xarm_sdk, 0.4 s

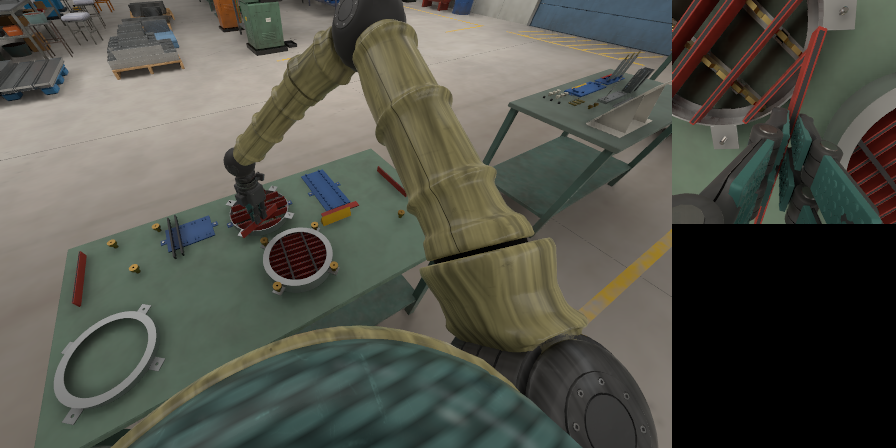R 788 -29 117, -1 0 -100, -85 -53 1, 5. Base. Camera 121 -33 776, 60 -27 -76, -41 -91 0
arm.set_servo_cartesian([788.1, -28.7, 117.4, 179.6, 0.2, -58.2])
arm.set_gripper_position(39)
base.move(0.0, 0.0, 0.0)

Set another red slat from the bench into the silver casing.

arm.set_servo_cartesian([837.4, -45.5, 101.3, 179.7, 0.0, -82.7])
arm.set_gripper_position(0)
base.move(0.1, 0.0, 0.0)
